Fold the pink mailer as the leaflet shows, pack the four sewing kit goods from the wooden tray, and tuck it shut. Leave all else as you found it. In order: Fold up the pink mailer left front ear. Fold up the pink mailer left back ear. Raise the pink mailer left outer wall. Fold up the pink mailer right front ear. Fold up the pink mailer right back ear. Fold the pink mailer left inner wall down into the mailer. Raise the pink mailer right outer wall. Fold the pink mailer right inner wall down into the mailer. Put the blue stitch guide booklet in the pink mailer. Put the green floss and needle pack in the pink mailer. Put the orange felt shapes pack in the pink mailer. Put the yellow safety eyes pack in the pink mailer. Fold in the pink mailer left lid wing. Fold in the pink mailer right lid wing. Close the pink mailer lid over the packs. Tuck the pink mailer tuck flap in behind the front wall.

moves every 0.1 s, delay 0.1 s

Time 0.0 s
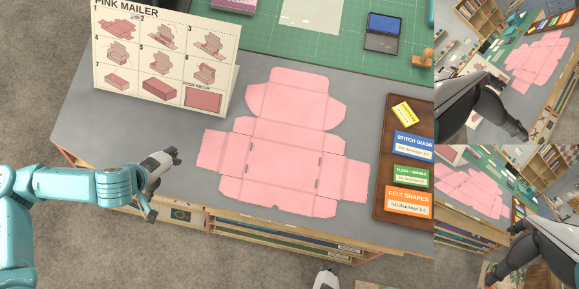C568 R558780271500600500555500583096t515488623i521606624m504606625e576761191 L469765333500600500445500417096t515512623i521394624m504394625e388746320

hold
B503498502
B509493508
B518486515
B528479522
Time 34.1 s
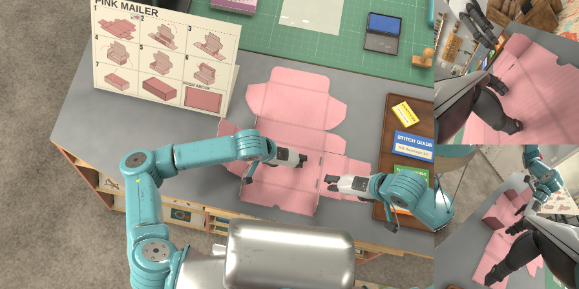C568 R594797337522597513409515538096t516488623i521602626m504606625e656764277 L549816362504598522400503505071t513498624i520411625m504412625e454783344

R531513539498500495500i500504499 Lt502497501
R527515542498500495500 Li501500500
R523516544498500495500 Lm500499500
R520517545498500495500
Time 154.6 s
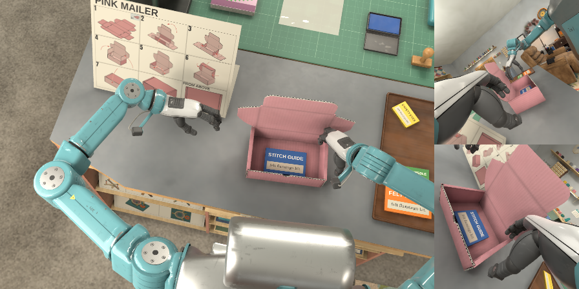C568 R580795359500600500465500594081t515499624i521594625m504595626e649756294 L494787376550585482413550496055t515488625i521418626m504419625e412758327

R539502494499481500500
R539502495500481500500
R539502495500481500500
R539503496500481500500
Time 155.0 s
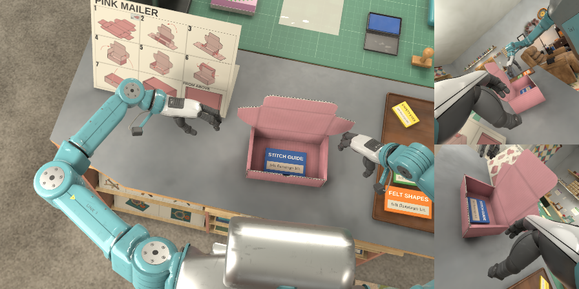C568 R597795357500600500441500581081t515499624i521594625m504595626e656755281 L494787376550585482413550496055t515488625i521418626m504419625e412758327

R539504496500481500500
R539505497500480499500
R538506497500480499500
R538505497500480500500
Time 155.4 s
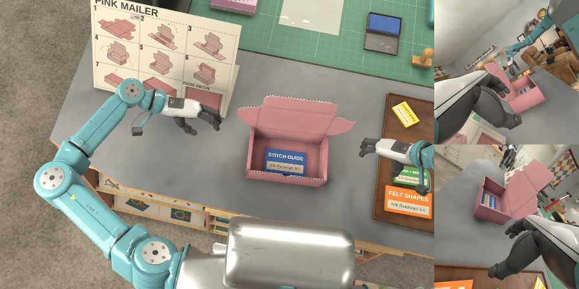C568 R615797355500600500419500558081t515499624i521594625m504595626e658756276 L494787376550585482413550496055t515488625i521418626m504419625e412758327

R539506497499481500500
R539506498500481499500
R538506498500481499500e495498514
R538505498500481499500
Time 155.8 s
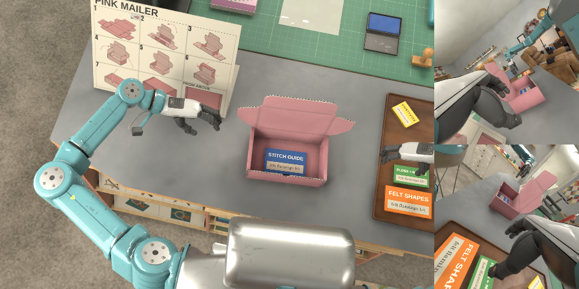C568 R632800354499600500406499534081t515499624i521594625m504595626e657756279 L494787376549585482413550496055t515488625i521418626m504419625e412758327

R530503498500485499500
R515502499500492499500
hold
hold
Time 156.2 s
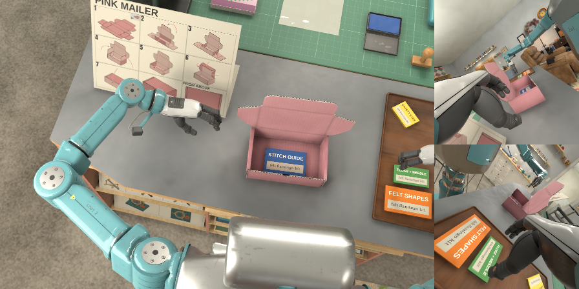C568 R642801353499600500401499517081t515499624i521594625m504595626e655756283 L494787376549585482413550496055t515488625i521418626m504419625e412758327

hold
hold
Rt500496500i500506498m500502499
Rt499485497i500518493m500512496
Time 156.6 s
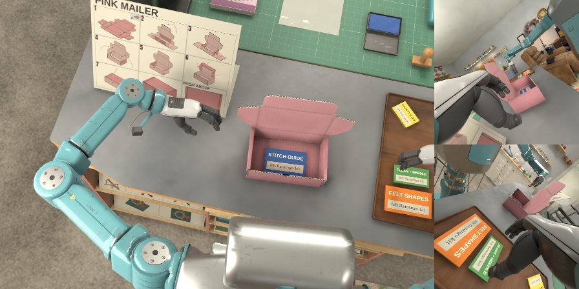C568 R642801353500600500401500517081t515499624i521595625m504595626e655756283 L494787376549585482413550496055t515488625i521418626m504419625e412758327

Rt499475491i500526488m500520492
Rt502472486i500525487m500528487
Rt501479485i500519488
Rt500489491m500513492
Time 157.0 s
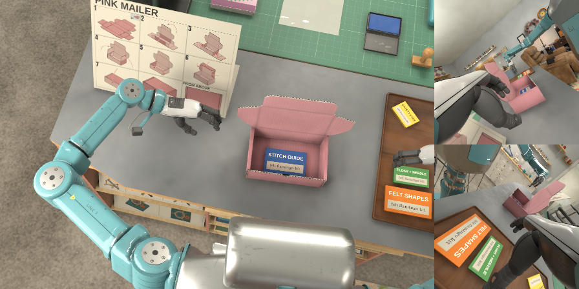C568 R642801353500600500401500517096t516472615i521622613m504619616e655756283 L494787376549585482413550496055t515488625i521418626m504419625e412758327

Rt499496495m500508494
Rt500498498
R500502500t500503503i500497503m500497503
R500512500t500510508i500491508m500490509
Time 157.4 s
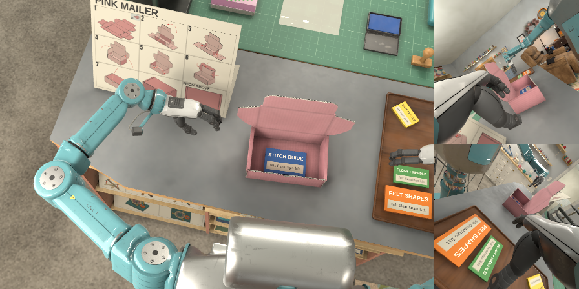C568 R642801353500600500401500517096t515464608i522629608m504629609e655756283 L494787376549585482413550496055t515488625i521418626m504419625e412758327

R500522500t500512509i500487510m500488510
R500527500t500511507i500487509m500489508
R500525500t500507504i500493505m500494504
R500515500i500496502m500496502
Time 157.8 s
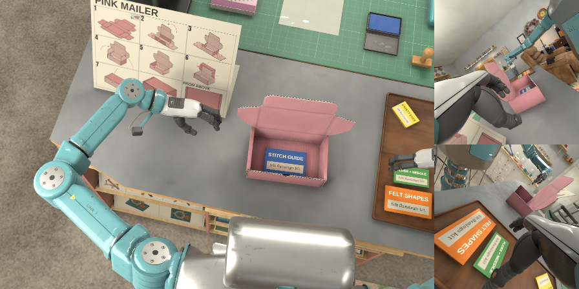C568 R642811353500600500401500517096t515478617i521615619m504616620e654760284 L494787376549585482413550496055t515488625i521418626m504419625e412758327

Rt500498500
Rt500497498i500495502m500497501
R500500500i500500501m500500501
Rt500503501i500502499m500501500
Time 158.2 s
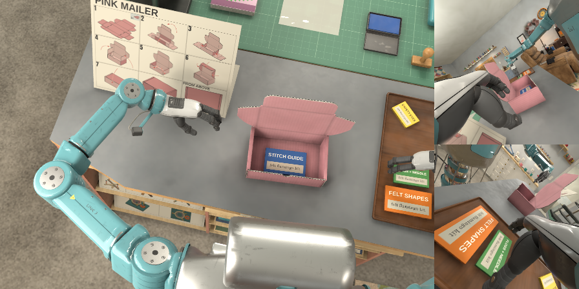C568 R642812353500600500401500517096t515476617i521612620m504613621e654760284 L494787376549585482413550496055t515488625i521418626m504419625e412758327

Rt500505502i499500500m500499500
Rt500501501i500501500m500500499
R500502500t500501500i500499501m500499500
R500508500t500499500i500501500m500501500
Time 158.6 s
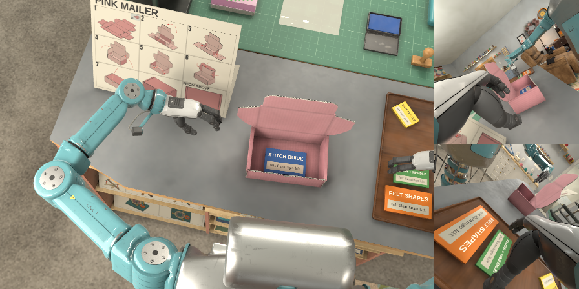C568 R642813353500600500401500517096t515479618i521614620m504614621e654761284 L494787376549585482413550496055t515488625i521418626m504419625e412758327

R500514500
R500511500i500500499
hold
hold
